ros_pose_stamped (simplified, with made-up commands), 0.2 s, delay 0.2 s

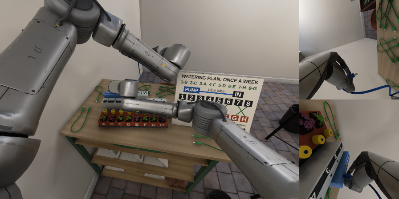R 705 295 127, 75 4 -66, 1 100 8, 3, tips 16 37 133, 17 63 135, 7 48 67, -11 47 60. L 745 149 317, 15 92 -36, -99 16 -1, 0, tips 18 -39 121, 20 -61 124, 7 -48 68, -11 -46 60. Base. Head 10 42. Camera 140 15 599, 73 12 -67, 17 -99 0
right_pose: {position: {x: 0.7053, y: 0.2952, z: 0.1266}, orientation: {x: 0.020, y: 0.911, z: 0.033, w: 0.411}}
right_gripper: {position: 0.0027}
right_thumb: {thumb_x: 0.0164, thumb_y: 0.0367, thumb_z: 0.1329}
right_index: {index_x: 0.0173, index_y: 0.0627, index_z: 0.1346}
right_middle: {middle_x: 0.0071, middle_y: 0.0484, middle_z: 0.0672}
right_ring: {ring_x: -0.0108, ring_y: 0.0468, ring_z: 0.0602}
left_pose: {position: {x: 0.7445, y: 0.1492, z: 0.3167}, orientation: {x: -0.536, y: 0.627, z: 0.365, w: 0.431}}
left_gripper: {position: 0.0000}
left_thumb: {thumb_x: 0.0179, thumb_y: -0.0394, thumb_z: 0.1214}
left_index: {index_x: 0.0196, index_y: -0.0613, index_z: 0.1235}
left_middle: {middle_x: 0.0066, middle_y: -0.0484, middle_z: 0.0676}
left_ring: {ring_x: -0.0112, ring_y: -0.0465, ring_z: 0.0602}
base: {forward: 0.0000, left: 0.0000, turn_left: 0.000}
head: {pan: 0.167, tilt: 0.733}

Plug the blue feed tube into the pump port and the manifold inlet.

right_pose: {position: {x: 0.6939, y: 0.2947, z: 0.1331}, orientation: {x: 0.020, y: 0.910, z: 0.033, w: 0.412}}
right_gripper: {position: 0.0154}
right_thumb: {thumb_x: 0.0148, thumb_y: 0.0278, thumb_z: 0.1337}
right_index: {index_x: 0.0163, index_y: 0.0709, index_z: 0.1356}
right_middle: {middle_x: 0.0071, middle_y: 0.0464, middle_z: 0.0748}
right_ring: {ring_x: -0.0108, ring_y: 0.0450, ring_z: 0.0663}
left_pose: {position: {x: 0.7439, y: 0.1495, z: 0.3168}, orientation: {x: -0.536, y: 0.627, z: 0.364, w: 0.431}}
left_thumb: {thumb_x: 0.0159, thumb_y: -0.0524, thumb_z: 0.1156}
left_index: {index_x: 0.0211, index_y: -0.0506, index_z: 0.1180}
left_middle: {middle_x: 0.0066, middle_y: -0.0484, middle_z: 0.0677}
left_ring: {ring_x: -0.0112, ring_y: -0.0464, ring_z: 0.0602}
